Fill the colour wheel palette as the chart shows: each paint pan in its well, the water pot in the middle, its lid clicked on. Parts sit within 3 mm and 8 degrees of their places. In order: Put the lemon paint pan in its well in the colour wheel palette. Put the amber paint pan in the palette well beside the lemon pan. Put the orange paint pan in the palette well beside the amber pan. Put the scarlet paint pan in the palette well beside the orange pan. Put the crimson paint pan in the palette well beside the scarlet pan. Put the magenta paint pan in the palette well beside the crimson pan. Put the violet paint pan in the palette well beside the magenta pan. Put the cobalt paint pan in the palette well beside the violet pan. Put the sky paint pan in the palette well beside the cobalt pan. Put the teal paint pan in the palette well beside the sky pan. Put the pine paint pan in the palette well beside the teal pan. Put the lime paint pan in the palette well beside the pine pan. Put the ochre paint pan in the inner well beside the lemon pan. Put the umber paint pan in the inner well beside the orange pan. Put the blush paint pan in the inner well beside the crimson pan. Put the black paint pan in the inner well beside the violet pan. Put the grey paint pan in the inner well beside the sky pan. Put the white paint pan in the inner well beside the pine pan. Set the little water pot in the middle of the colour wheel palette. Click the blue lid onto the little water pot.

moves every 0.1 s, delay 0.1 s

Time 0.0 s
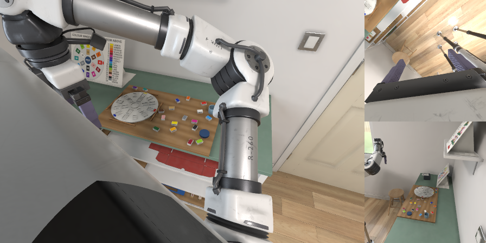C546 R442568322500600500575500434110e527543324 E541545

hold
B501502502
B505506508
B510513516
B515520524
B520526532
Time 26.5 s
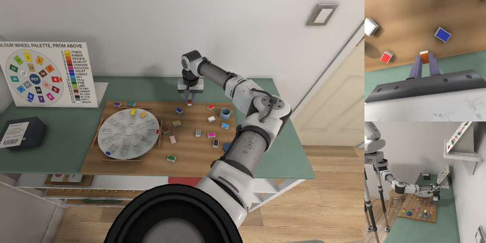C553 R507657397500600500400500504018e553586319 E493553

R467486480499520501500
R464493478499521501500
R463498478499521500500e494500504
R462500478500521500500e492499506
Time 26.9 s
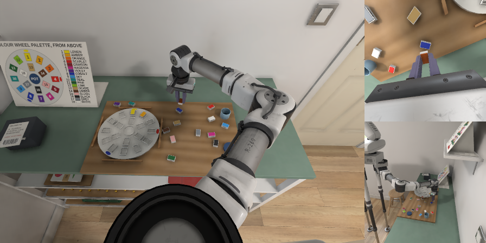C553 R495650390500600500405500531018e553583319 E493553

R462500478500521500500e492500506
R463501477500521501500e489503508
R463500478499521501500e488504508
R463501478499521501500e486504509
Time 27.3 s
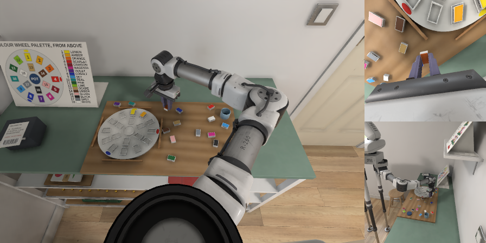C553 R480650381500600500418500557018e549583322 E493553

R464505479500521500500e484505510
R468508481500521500500e486507508
R476510485499519500500e489507506
R487512491499517501500
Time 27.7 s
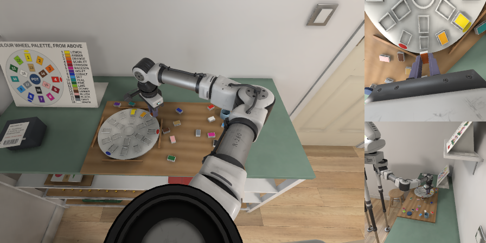C553 R466652372500600500438500579018e544585325 E493553

R494510496500512500500
R498506499500506500500
hold
hold
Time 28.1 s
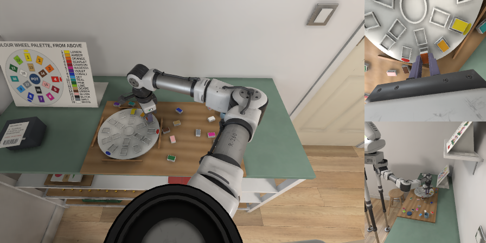C553 R462655370500600500453500588018e541587326 E493553

hold
R500504500
R501509500
R500511500
R500510500
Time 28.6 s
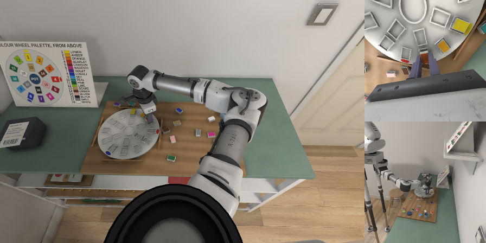C553 R462657370500600500453500588018e541588326 E493553

R500508500
R500505501
R500504501
hold
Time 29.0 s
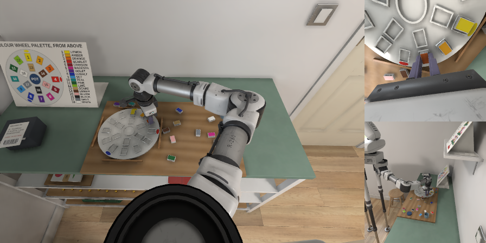C553 R462660370500600500453500588018e541590326 E493553

hold
R499502501500500500515
hold
hold
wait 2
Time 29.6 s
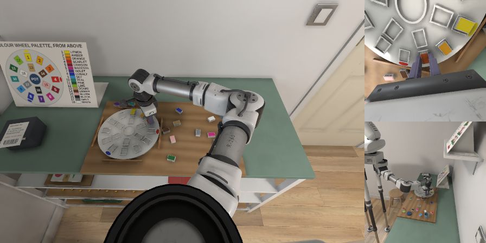C553 R462660370500600500453501588026e541590326 E493553

hold
R501495500
R501488500
R508482502
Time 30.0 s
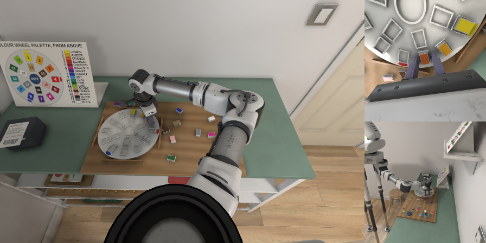C553 R462660370500600500453501588033e541590326 E493553

R520480506e515487493
R535483511500499500500e522487488
R546489515500498500500e527491483
R553495517500498500500e526495482
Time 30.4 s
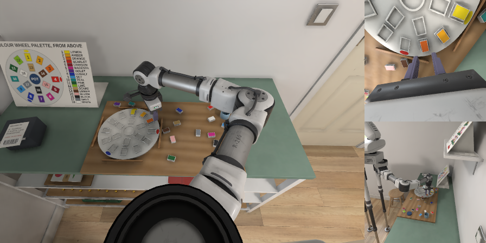C553 R469653372500600500453500588033e546586324 E493553

R554499518500498500500e525498481
R555500518500498500500e523498481
R554500517500498500500e520496483
R554499517501498500500
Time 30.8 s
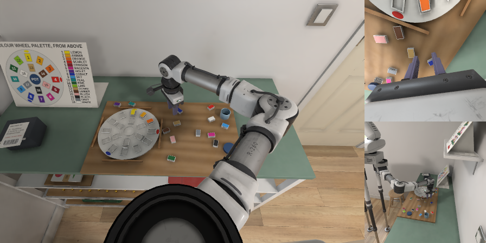C553 R491652379500600500450500587033e556585316 E493553

R554500517501498499500
R555500518500498499500
R554501518500498499500e508498492
R551504517500498500500e507499492
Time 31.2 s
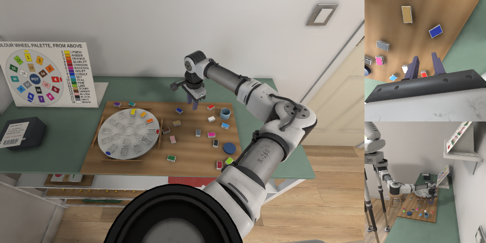C553 R513652386500600500447500585033e562584310 E493553

R546508515501497500500e505502494
R535512511e502504498
R521515507500498499500e500507498
R509513503e498506502
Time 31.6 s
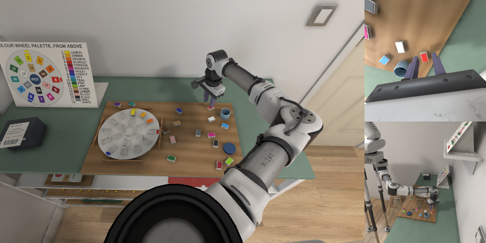C553 R532655392499600500445500583033e564585308 E493553

R503507501
hold
hold
hold
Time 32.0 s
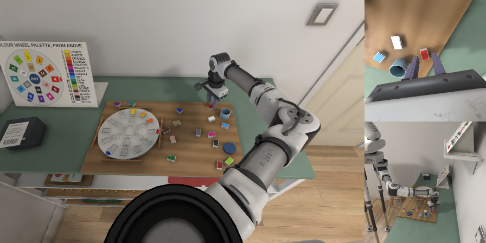C553 R534658393500600500444500583033e564586308 E493553

R499506500
R499511499
R499512499
R500509500
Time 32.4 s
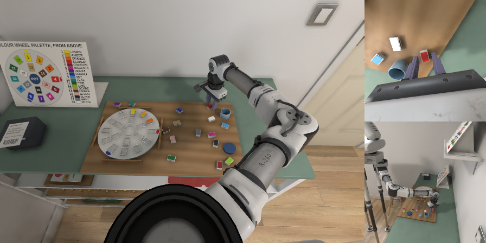C553 R534661393500600500444500583033e564587308 E493553

hold
hold
hold
R500500500500500500467
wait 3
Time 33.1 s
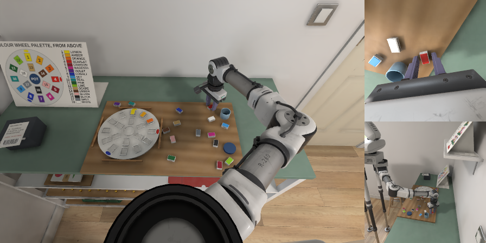C553 R534662393500600500444500583033e563589308 E493553

hold
hold
hold
hold
R500496500
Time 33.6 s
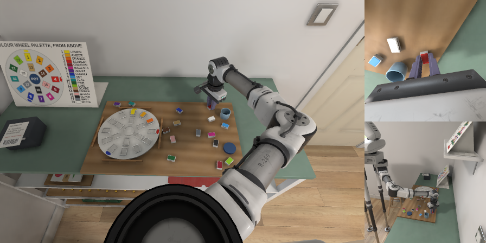C553 R534662393500600500444500583018e563589308 E493553

R500489500
R495480497500501500500
R485472492500504500500
R472473485500507500500e505485496
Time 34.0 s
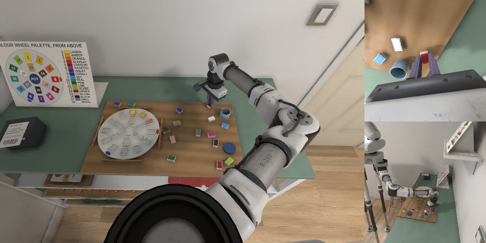C553 R532657392500600500445500583018e564587308 E493553

R459481479500510501500e503489498
R450490474499512501500e499495502
R447497473499513501500e497501503
R447500473500513500500e493502508
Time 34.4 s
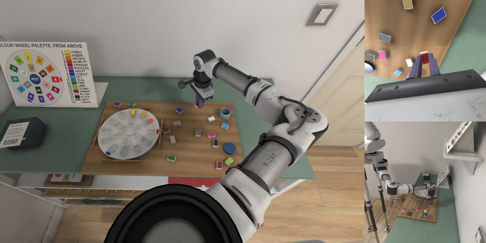C553 R516650383500600500457500590018e565583307 E493553

R447500472500513500500e492501509
R447500472499513501500e488504512
R447499473499513501500e486503514
R447501473499513501500e483505516
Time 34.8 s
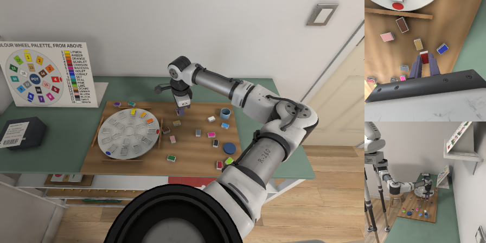C553 R494650372500600500474500597018e562584310 E493553

R447501472500513500500e480505518
R450502474500513500500e479504518
R454506476500512500500
R465511481499511501500
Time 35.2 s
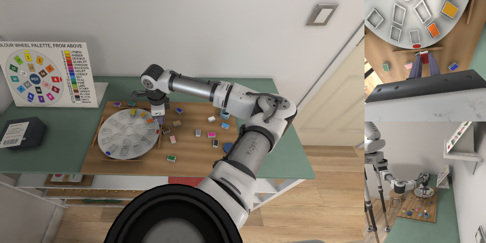C553 R473650362501600500492500600018e555585317 E493553

R478514488499509501500
R490512495500506500500
R496506498500503500500
hold
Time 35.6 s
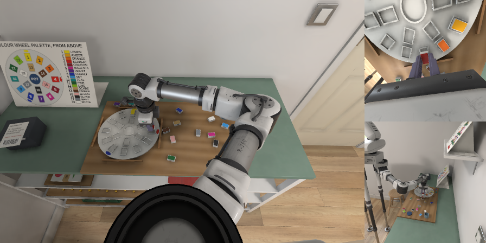C553 R465655357500600500503500600018e549589321 E493553

hold
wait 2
R500505501
R500510501
R500512500
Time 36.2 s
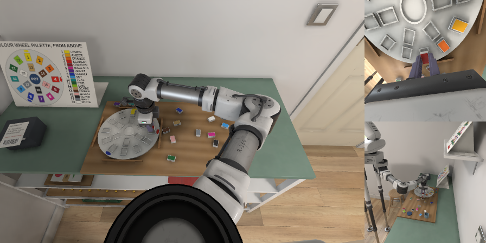C553 R465656357500600500504500600018e549590321 E493553

R500510500
R500507499
R500505499
R500505499
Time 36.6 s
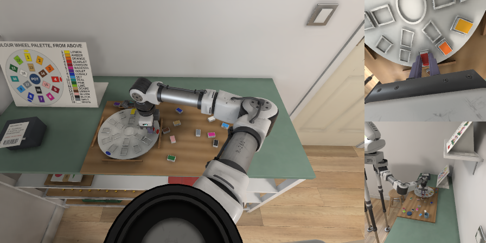C553 R465659357500600500504500600018e548592321 E493553

R500502500
hold
hold
R500502500500500500515
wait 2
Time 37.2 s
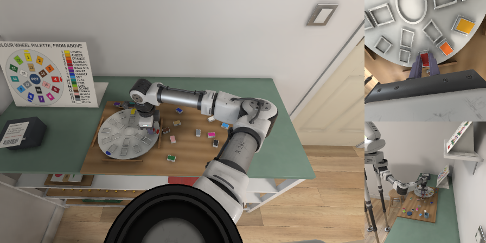C553 R465660357500600500504500600018e548592321 E493553

hold
hold
hold
R500497500
R500492500
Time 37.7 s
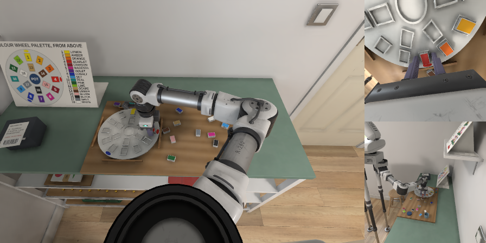C553 R465661357500600500504500600033e548593321 E493553

R503486498500503500500
R509482495500510500500e509491495
R518482490500516500494e518491488
R526486486500520500500e525494481
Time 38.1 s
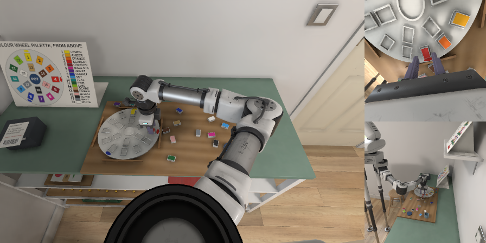C553 R467655356500600500513500599033e550591320 E493553

R531492483500521500500e529496476
R533496481500521500500
R534499480499520500500
R534499481499520500500
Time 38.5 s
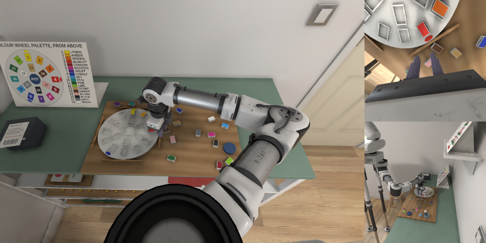C553 R480652349500600501541499591027e561589311 E493553

R533500481500521500500
R533500481500521500500
R534500480499521500500
R534500481499520500500
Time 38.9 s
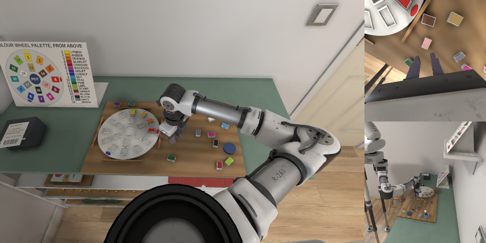C553 R494652341500600501565500576027e572590297 E493553

R534500481500520500500e519499461
R534500481500521500500e517498460
R534500481500521500500e516497458
R534500481499521500500
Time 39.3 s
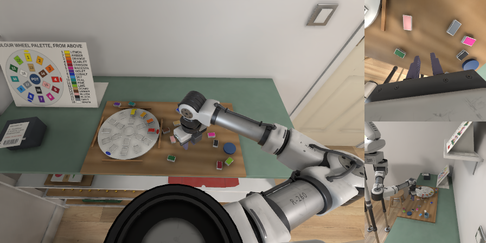C553 R508652333500600500585500553027e580590281 E493553

R534500481499520500500
R533500480499520500500
R533501481500521499500
R533503481500521499500
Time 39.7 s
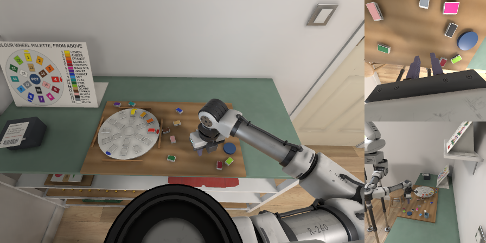C553 R521652325500600500596500527027e585590262 E493553

R531506483500521500500
R528510485500520500500
R520512489500520500500
R512513494499519500500
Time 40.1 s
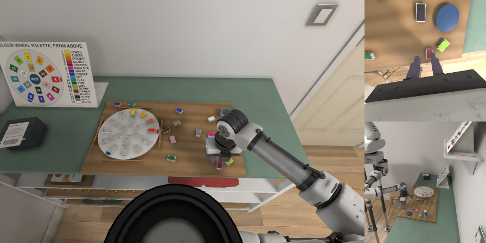C553 R533655318500600500600500498027e586591245 E493553

R505510498500514500500
R501505499500507500500e500500498
Re501497499
R500500500
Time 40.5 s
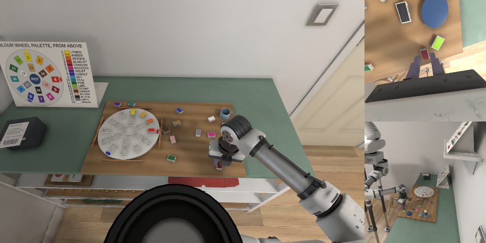C553 R535658317500600500598500481027e585594241 E493553

hold
R500503501500499500500
R500508501500498500500
R500511501500498500500
R500511501
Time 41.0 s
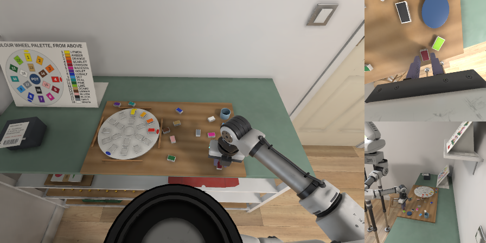C553 R535659317500600500598500483027e585594241 E493553

R500507501
hold
R500501500
R500501500500500500473
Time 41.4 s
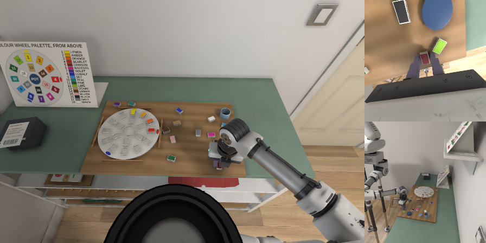C553 R535662318500600500599500483027e585596241 E493553

hold
R500500500
hold
hold
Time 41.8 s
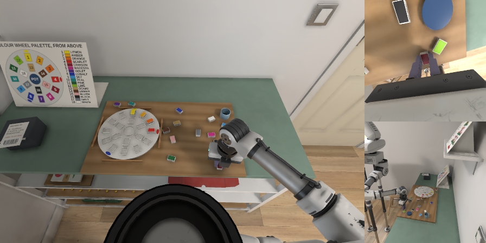C553 R535662318500600500599500483018e585596241 E493553

hold
R500499500
R500493500
R498486500500499500500
R492477503500496500500
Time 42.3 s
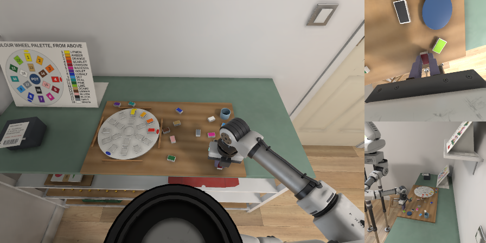C553 R535661318500600500599500483018e585595241 E493553

R483473506500491500500
R470476511500485500500
R459484515500482500500
R452492518500480500500e494498560
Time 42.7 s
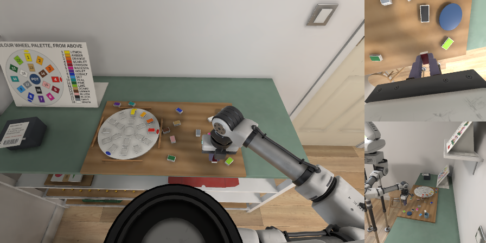C553 R527651321500600500600500499018e586592249 E493553

R450498518500479500500e490499562
R450500518500479500500
R450500518500479500500
R450500518500479500500
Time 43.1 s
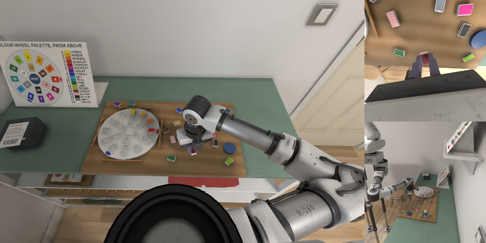C553 R506650328500600500596500527018e582591274 E493553

R451500518500479501500
R451500518501480501500
R451500518501480501500e465498550
R450501518501479500500e464495548
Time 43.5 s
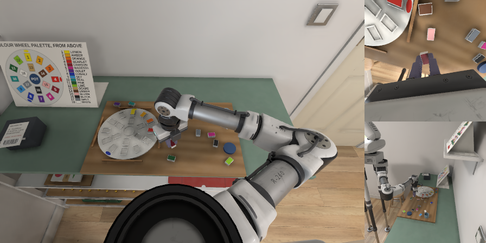C553 R486650335500600500584500554018e571593297 E493553

R451502519500479500500
R456505517500479500500
R462508514500480500500
R474512509501484501500
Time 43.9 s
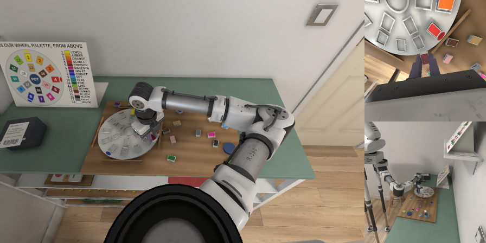C553 R467651343500600499565500576018e556592315 E493553

R485513505501488501500
R495509502500493500500
R499503501500497500500
R500500500
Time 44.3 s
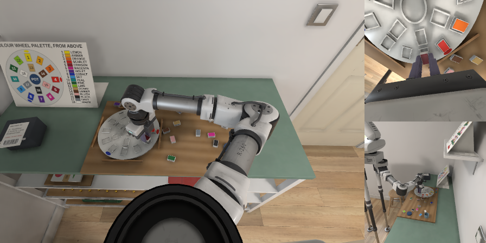C553 R461656345500600500552500585018e549594320 E493553

hold
R500501499
R499505499500501500500
R499509499
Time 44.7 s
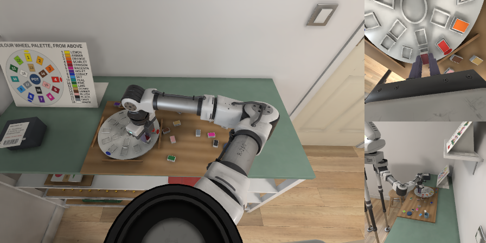C553 R461656344500600500552500585018e549594320 E493553

R499510500500501500500
R500509500
R501507501
R501506501
